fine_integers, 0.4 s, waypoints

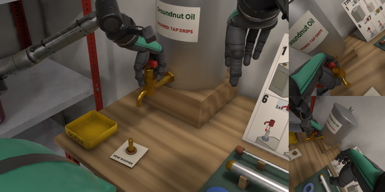R 524 -197 296, -1 0 -100, 92 38 -1, 58, tips 15 10 124, 21 84 126, 4 84 125, -12 84 122, -27 86 109. L 601 37 168, 0 0 -100, -98 20 0, 36, tips 10 -22 124, 22 -71 126, 4 -74 126, -12 -66 122, -28 -68 109. Camera 35 -337 554, 69 48 -54, 56 -83 -2
52434,-19654,29633,-17400,-26108,102,5812,1465,1049,12431,2103,8352,12568,401,8369,12536,-1244,8432,12172,-2729,8584,10894,60107,3694,16769,19889,-24269,48,3565,1024,-2193,12395,2208,-7115,12562,439,-7400,12556,-1235,-6628,12164,-2757,-6827,10900

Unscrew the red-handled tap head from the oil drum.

52436,-19640,29634,-17394,-26113,105,5820,1455,1018,12429,2099,8373,12569,401,8386,12538,-1247,8411,12171,-2706,8601,10958,60284,3823,16815,23149,-21287,27,1808,2124,-6293,10695,2057,-4786,11765,484,-5899,12049,-1238,-6017,11970,-2757,-6727,10900
